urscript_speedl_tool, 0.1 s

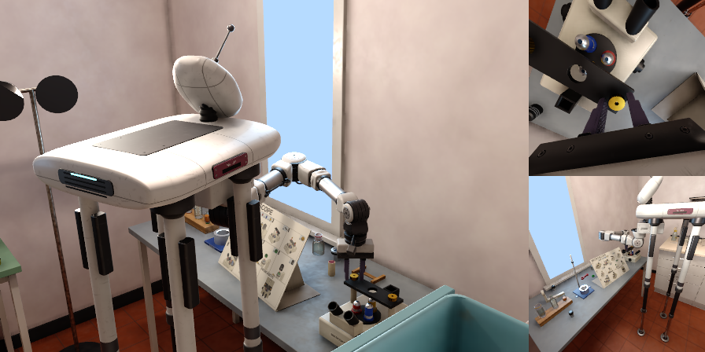R 258 860 1476, 0 100 0, -100 0 7, 35. Base. Camera 1026, -1 33 94, 100 3 0

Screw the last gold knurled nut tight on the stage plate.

speedl(in_tool([0.000, 0.000, 0.000, 0.00, 0.00, -2.22]), a=5)
rq_move(175)
set_base([0.000, 0.000, 0.00])
